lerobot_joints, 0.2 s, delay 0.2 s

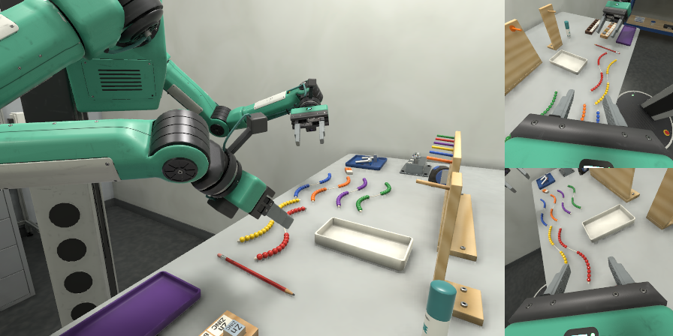R joints -57 21 42 135 -102 52 -38, 277 -428 111, 70 30 -65, 31 -94 -10, 74. L joints 44 4 -47 81 -95 86 -73, 522 -143 172, -39 -70 -60, -82 56 -13, 56. Torso joints 730. Camera 100 -850 313, 32 91 -27, 94 -33 -1
{"right_j1.pos": -56.6, "right_j2.pos": 20.6, "right_j3.pos": 42.2, "right_j4.pos": 135.1, "right_j5.pos": -102.3, "right_j6.pos": 52.2, "right_j7.pos": -38.3, "right_grip.pos": 67, "left_j1.pos": 44.3, "left_j2.pos": 4.2, "left_j3.pos": -47.2, "left_j4.pos": 81.4, "left_j5.pos": -95.5, "left_j6.pos": 86.1, "left_j7.pos": -72.6, "left_grip.pos": 51, "t1.pos": 730.0}

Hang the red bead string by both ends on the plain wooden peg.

{"right_j1.pos": -52.0, "right_j2.pos": 13.1, "right_j3.pos": 37.6, "right_j4.pos": 140.5, "right_j5.pos": -127.0, "right_j6.pos": 68.0, "right_j7.pos": -23.4, "right_grip.pos": 25, "left_j1.pos": 47.3, "left_j2.pos": -2.4, "left_j3.pos": -59.2, "left_j4.pos": 74.8, "left_j5.pos": -106.0, "left_j6.pos": 87.0, "left_j7.pos": -73.1, "left_grip.pos": 25, "t1.pos": 729.9}
